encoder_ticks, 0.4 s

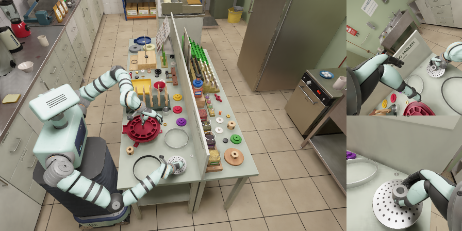R joints 53 31 -35 72 73 -56 53, 643 -86 64, -4 57 -82, 100 7 0, 31, tips 12 16 104, 17 61 106, 3 60 105. L joints 123 40 -76 91 117 -106 111, 511 -15 394, 0 0 -100, -100 0 0, 81, tips 13 10 103, 18 -89 104, 3 -90 105. Torso joints 238. Base. Camera 551 -718 1221, 7 67 -74, 99 -10 0
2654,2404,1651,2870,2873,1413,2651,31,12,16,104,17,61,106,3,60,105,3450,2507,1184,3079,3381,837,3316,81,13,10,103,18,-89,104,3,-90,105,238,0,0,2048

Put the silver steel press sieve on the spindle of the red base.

2649,2449,1640,3136,2813,1246,2950,16,15,37,99,17,46,102,3,54,103,3449,2507,1184,3079,3380,837,3316,81,13,10,103,18,-89,104,3,-90,105,238,0,0,2048
